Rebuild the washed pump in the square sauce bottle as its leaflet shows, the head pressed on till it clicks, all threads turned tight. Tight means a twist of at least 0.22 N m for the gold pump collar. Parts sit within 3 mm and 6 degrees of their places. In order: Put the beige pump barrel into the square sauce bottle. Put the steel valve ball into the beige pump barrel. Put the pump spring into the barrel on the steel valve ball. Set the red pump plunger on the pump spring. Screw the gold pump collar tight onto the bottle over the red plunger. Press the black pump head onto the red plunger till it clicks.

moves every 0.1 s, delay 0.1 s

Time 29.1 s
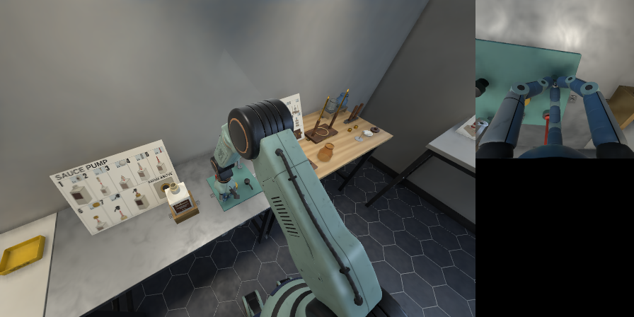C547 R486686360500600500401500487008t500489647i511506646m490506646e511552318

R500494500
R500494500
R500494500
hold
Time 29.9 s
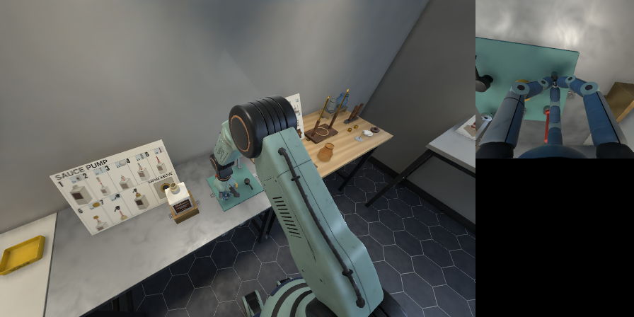C547 R486682360500600500401500487008t500489647i511506646m490506646e512548316

R495461498
R490452498
R483448496
R476448495
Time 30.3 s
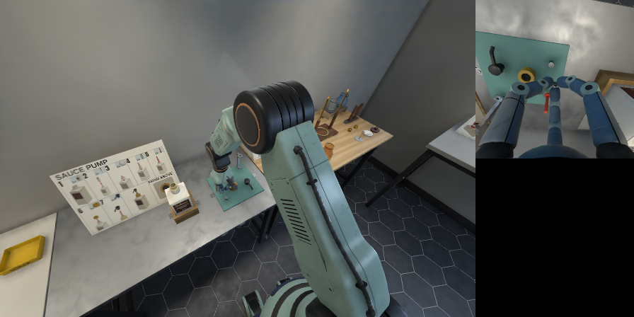C547 R481662359500600501401500487008t500489647i511506646m490506646e515537308

R469452493
R464456492
R458462490
R454467489
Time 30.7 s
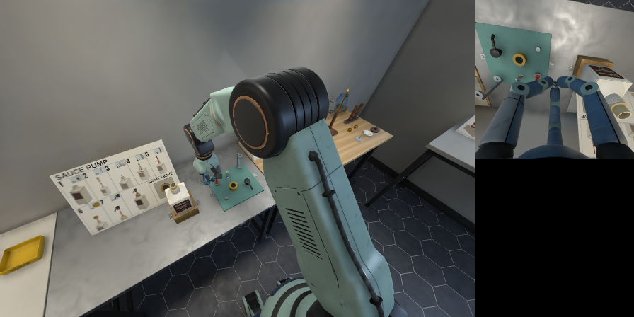C547 R466643355500600500401500488008t500489647i511506646m490506646e512531300

R449474488
R447483488
R449495488
R454505489
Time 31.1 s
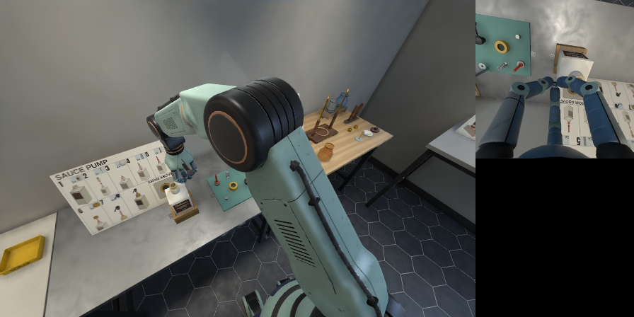C547 R444635350500600500401500487008t500489647i511506646m490506646e502536297

R470514493
R485516497
R495511499
hold
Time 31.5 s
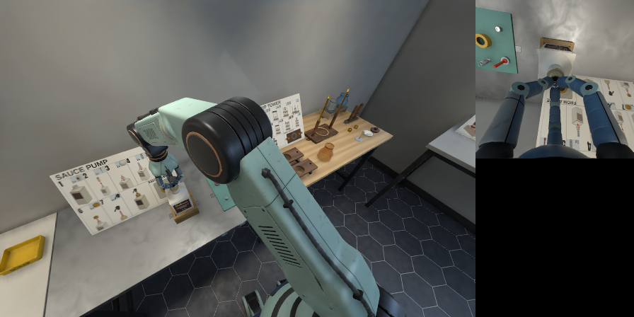C547 R435640348500600500401500487008t500489647i511506646m490506646e496541298

R500500500
hold
Rt500504498i497497498m504497497
Rt500501499i499499499m501499499
Rt500499500i501501500m499501500
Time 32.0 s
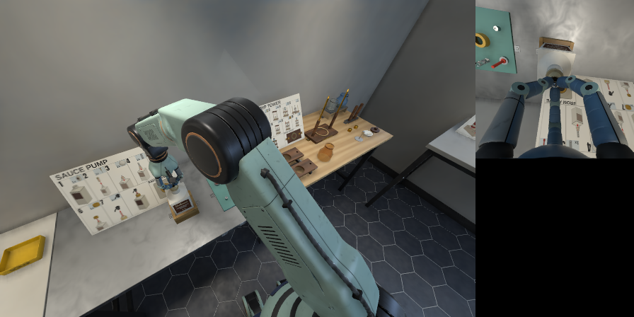C547 R435640348500600500401500487008t500489647i511506646m490507646e496541298

Rt500497500i503502500m497502500
Rt500495500i504503500m496502500
Rt500491500i507504500m493504500
Rt500493499i505502500m495502500
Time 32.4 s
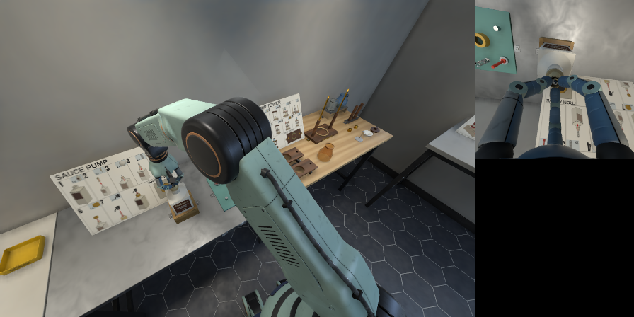C547 R435640348500600500401500487016t500484647i514509646m487508646e496541298

hold
hold
hold
Rt500501500
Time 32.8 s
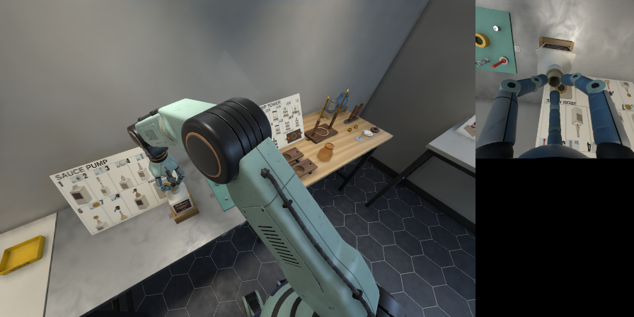C547 R435640348500600500401500487025t500479646i518510646m482510646e496541298

hold
hold
hold
R501488501502500500500
R504478503506500499500
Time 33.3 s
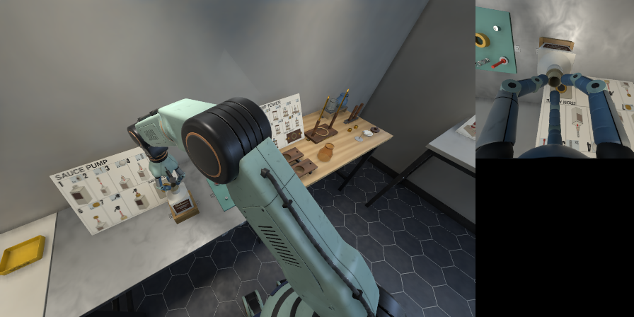C547 R435640348500600500401500487025t500480646i518510646m482510646e497540297

R510478506517500496500
R515486511527500492500t500497500i502501500m498501500
R518491514532500490500
R521497518533500489500
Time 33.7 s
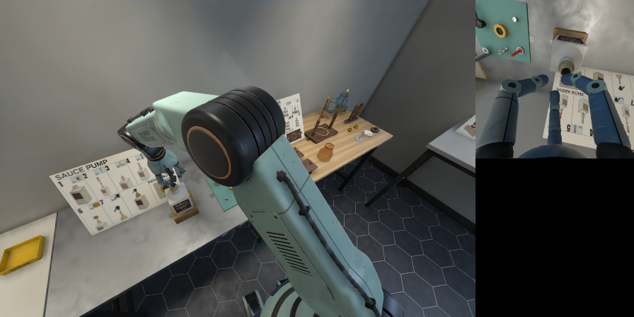C547 R440632352508596528401511489027t500478646i519511646m482510646e500532290

R527502525531501488500
R533507532526501487500
R538512537515502488500
R541517539504503491500
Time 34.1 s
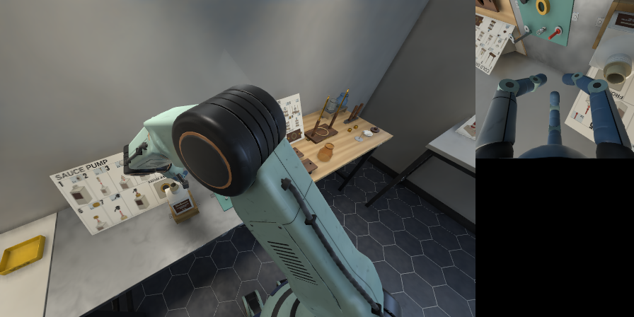C547 R453633365523575562405531498029t500477646i520511646m481511646e498534290

R543522540494503495500
R542526539487502499500
R539529535479502505500
R535532532472502511500
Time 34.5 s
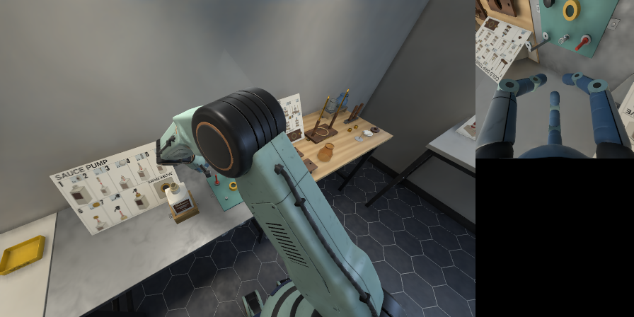C547 R472643381529581551407536497029t500477646i520511646m481511646e504540303

R530536530470501516500
R526540526471500518500
R519544520476499516500
R513546514483499513500
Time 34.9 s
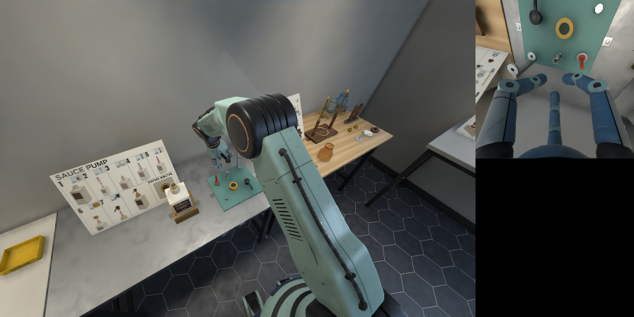C547 R484660392509599512401511489030t500477646i520511646m480511646e514554321

R508539507490499508500
R503526502
R501513500
R500505499
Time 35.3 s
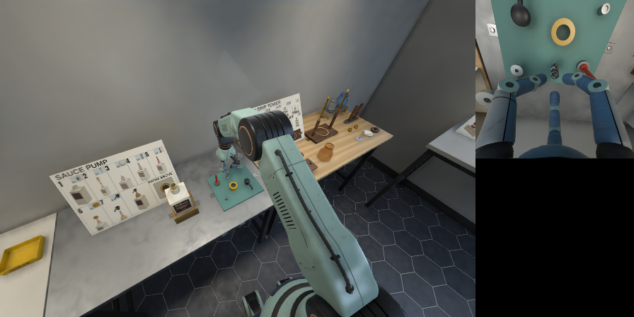C547 R486674395500600500401500487030t500477646i520511646m481511646e516565327

hold
hold
R500506500
R500513500t500503499i495498498m505497498
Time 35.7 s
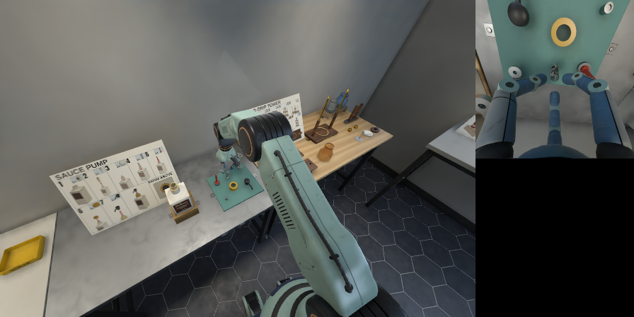C547 R486675395500600500401500487030t500477646i520511646m481511646e515565328

R500514501t500499500i500501500m500501500
R500510501t500502500i497498499m504498499
R500508500t500504499i495497498m505497498
R500507499
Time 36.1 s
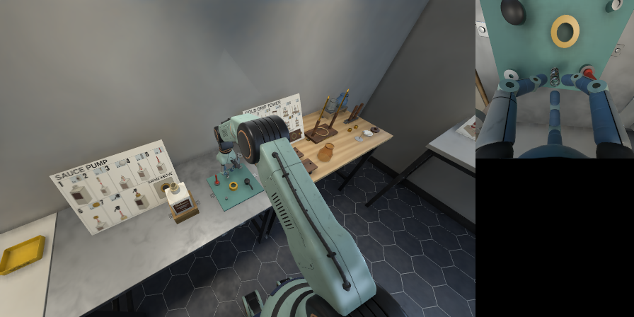C547 R486680395500600500401500487025t500478646i518510645m483510646e515569329

Rt500499501i502501502m497502502
R500502500m495503502
Ri505503502
Rt500504501i497498501m503498501
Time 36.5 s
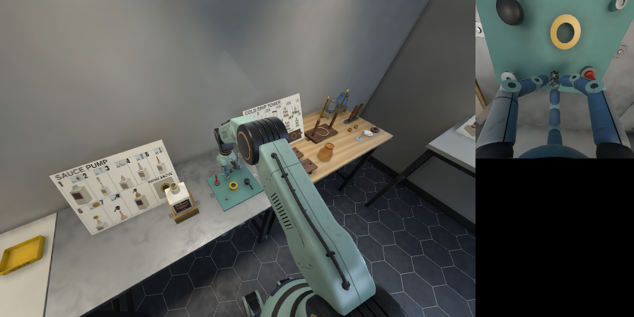C547 R486682395500600500401500487025t500479646i517510646m483510646e515569329

Rt500505500m504498500
Rt500505500
Rt500506500i495497500m505497500
Rt500505500i495497499
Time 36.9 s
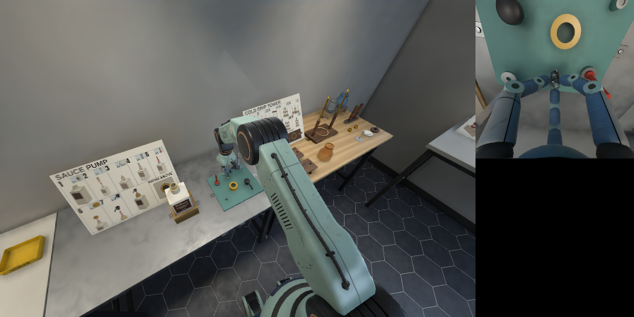C547 R486682395500600500401500487017t500483647i514508647m486509646e515569329

Rt500503500i497498499m504497500
Rt500503498i495497497m504498497
Rt500506496i491495495m507496495
hold
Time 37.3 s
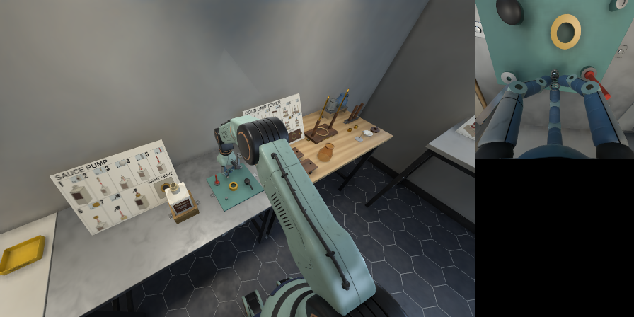C547 R486682395500600500401500487014t500485647i513507647m487508647e515569329

Ri492496496
Rt500505498
hold
hold
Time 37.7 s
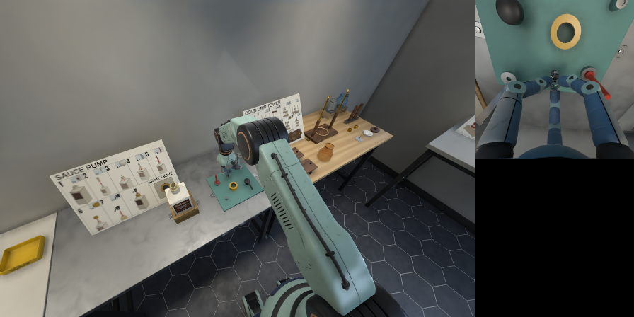C547 R486682395500600500401500487013t500486646i512507647m487507646e515569329

R500490500
R500478500
R499468499
R497461497
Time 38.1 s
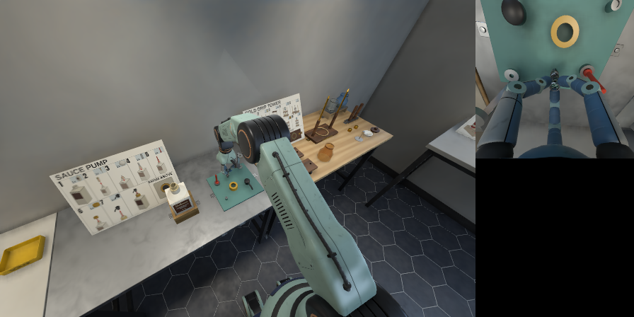C547 R486676395500600500401500487013t500486646i512507647m487507646e516564327

R493454493
R488449488
R482449483
R476452479
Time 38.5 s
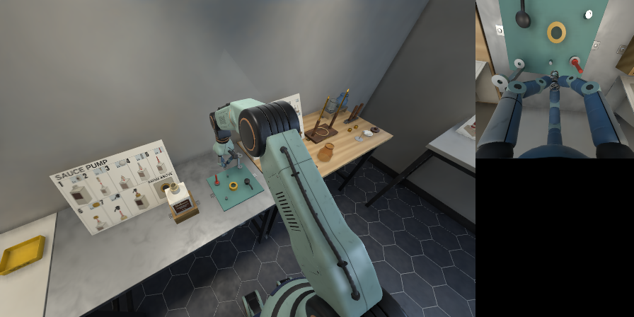C547 R482655391500600501401500487013t500486646i512507647m487507646e515551320

R472458475
R469462472
R465466469
R464472467
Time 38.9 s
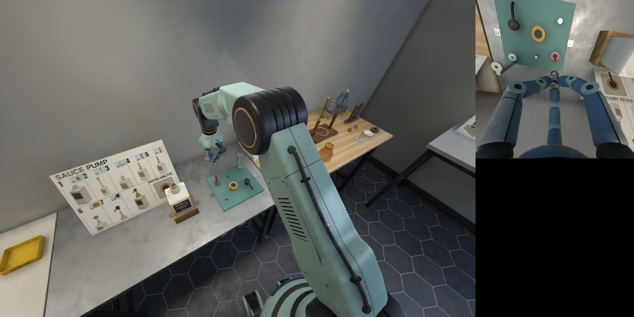C547 R470637380500600501401500487013t500486646i512507647m487507646e512541310

R462476465
R461480464
R460485464
R459490463
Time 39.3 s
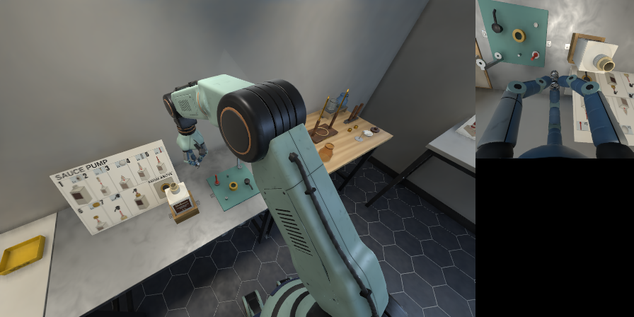C547 R453627364500600501401500487013t500486646i512507647m487507646e506536301

R461498465
R465505468
R476511478i493495496m507498497
R487512489
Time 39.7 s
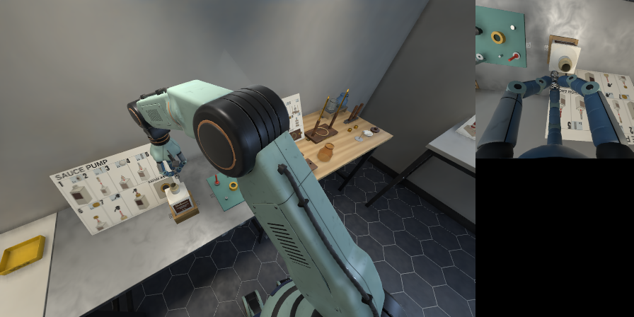C547 R437627350500600500401500487013t500486646i512507647m487507646e499537296

R495508496
hold
hold
hold
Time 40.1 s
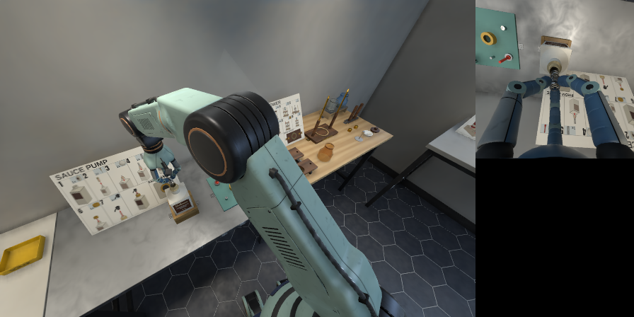C547 R435630348500600500401500487013t500486646i513507647m487508646e498538296

R501503500
R501506500
R501508500
R500509500
hold
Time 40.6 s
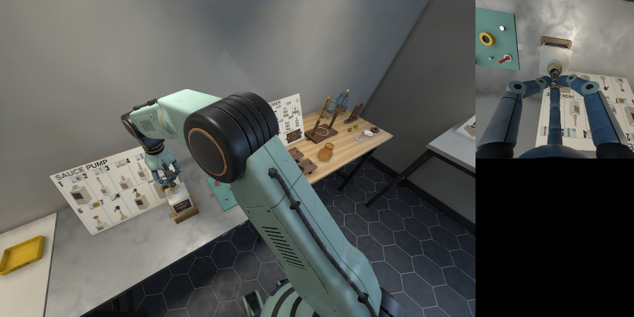C547 R435633348500600500401500487013t500486646i513507647m487508646e498539297

hold
hold
hold
R500507499i492497496m506496497
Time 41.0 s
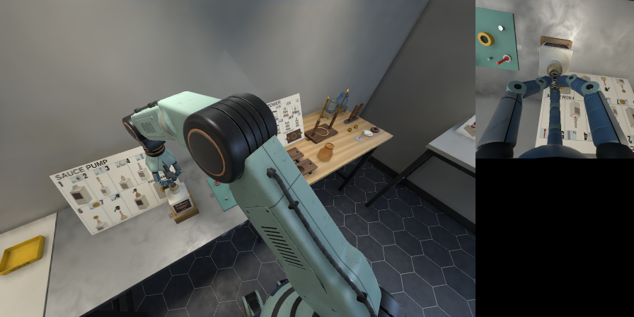C547 R435633348500600500401500487013t500486646i513507647m487508646e498539297

R500514499
R500514500
R500510500
R500508500
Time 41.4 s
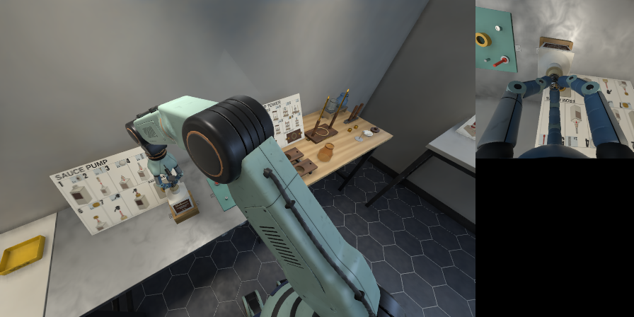C547 R435639348500600500401500487013t500486646i512507647m487507646e497540298

R500507500t500504498i494497497m505498497
R500505500t500501499i498499499m502499499
Rt500499500i501501500m499500500
Rt500497500i503502500m497501500
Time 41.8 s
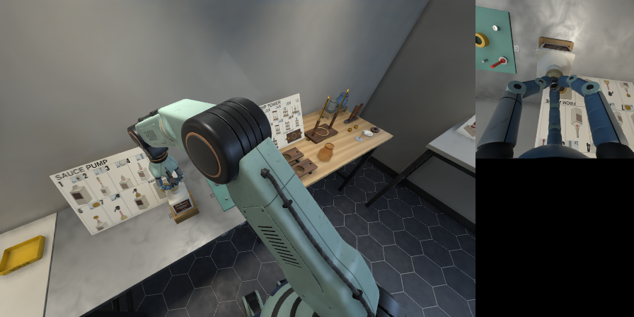C547 R435641348500600500401500487015t500485646i513508647m486508646e496541298

Rt500495500i504502500m496503500
hold
Ri503502500m498501500
Ri502501500m499500500
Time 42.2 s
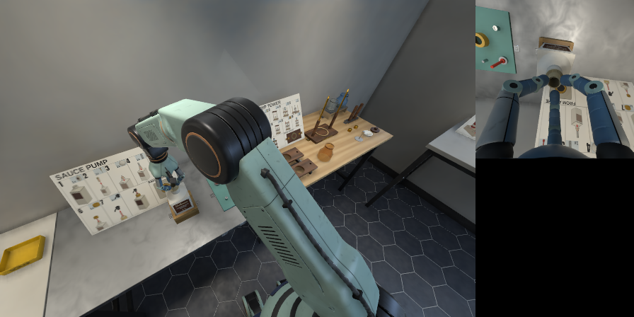C547 R435641348500600500401500487024t500480646i517510647m482510646e496541298

Rt500499500
Rm500501500
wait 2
R501488501501500499500
R502478502505500499500
R506478504515501497500
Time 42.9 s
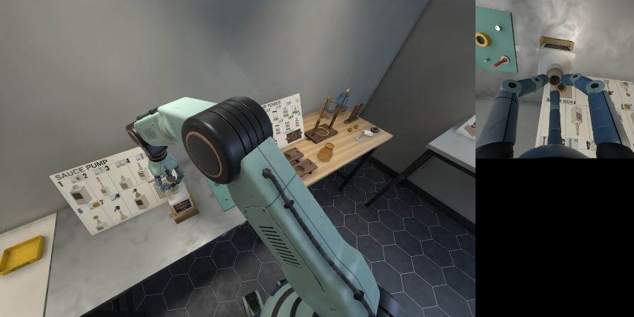C547 R436636348500600503401501487025t500479646i518511647m483511646e498539296

R510485507525501494500i499499499
R512490509530500492500t500504499i494496498m504497499
R513495511531500491500t500499500i499499500m499500500
R517499516531500489500t500503499i496498499m503498499
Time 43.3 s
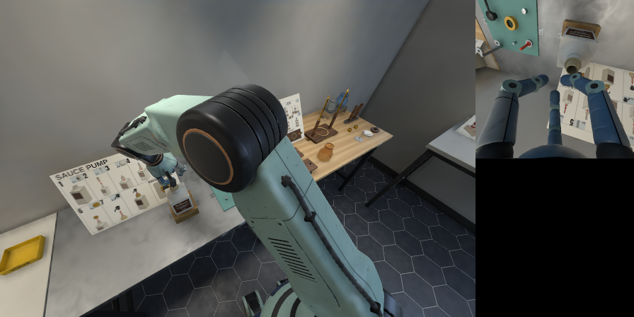C547 R441631353511590541402516491020t500481646i515508646m484509646e499532288

R522502522529500488500t500499501i503502501m499501501
R529508530519501490500
R535514536507502492500
R537520537494503496500
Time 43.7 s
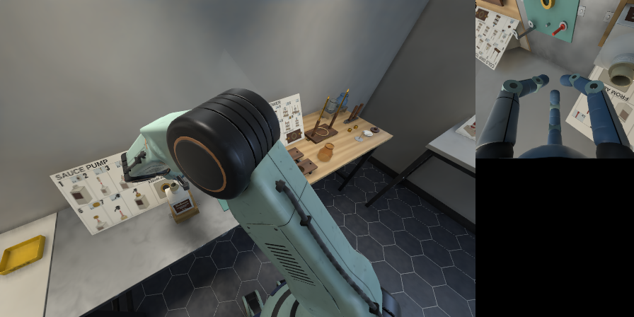C547 R454634366524574563405532499023t500480647i517510646m483510647e497534290

R535524535484502501500
R530526530476501506500
R524527524472501510500
R520531521470501513500
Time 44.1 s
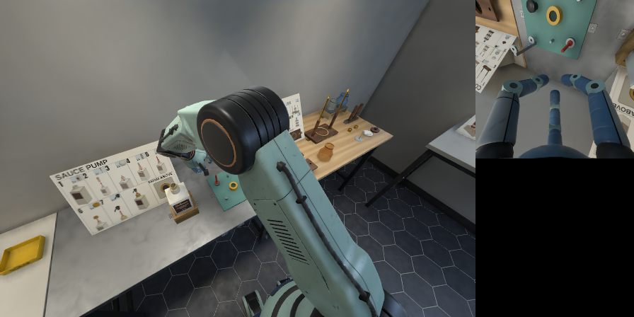C547 R466645378519591536403523492024t500480647i517510647m483510647e504539303

R517535519471500514500
R512540515477499513500
R508542510484499510500
R505535504491500506500
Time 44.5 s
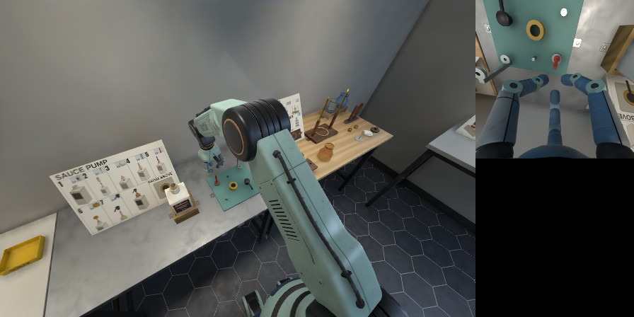C547 R472662384502600503401502487024t500480647i517510647m483510647e509554318

R502524501
R501512500
R500504500
hold
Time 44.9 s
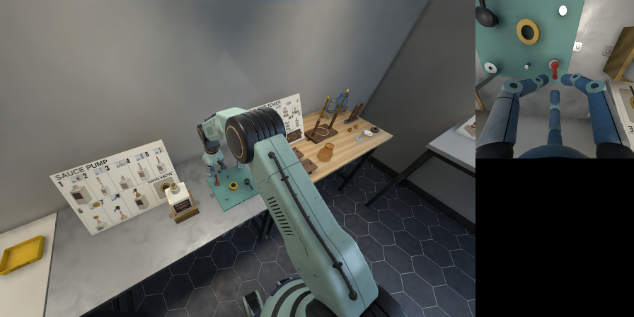C547 R472669384500600500401500487024t500480647i517510647m483510647e509558321

hold
R500507499t500501500i499499500m501499500
R501513499t500505498i495497498m505497498
R501514499t500501500i498499500m501499500
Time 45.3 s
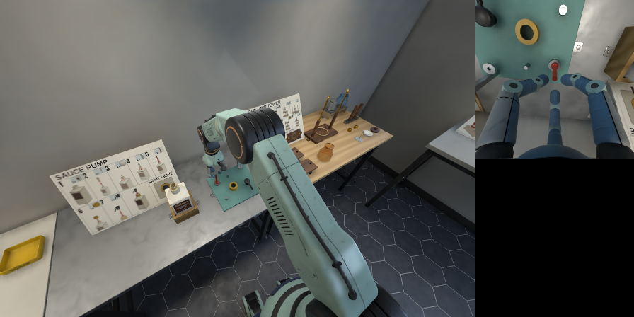C547 R472672384500600500401500487021t500482647i516509646m484509646e509560322

R500510500
R500508500i501501501
R500507500
R500504500
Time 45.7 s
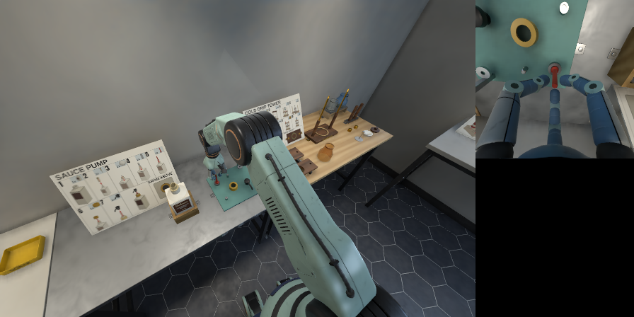C547 R473676384500600500401500487020t500482647i515509647m485509647e508562323

R500501500
Rt500506500i496497500m504497500
hold
Rt500506500i495497500m505497500
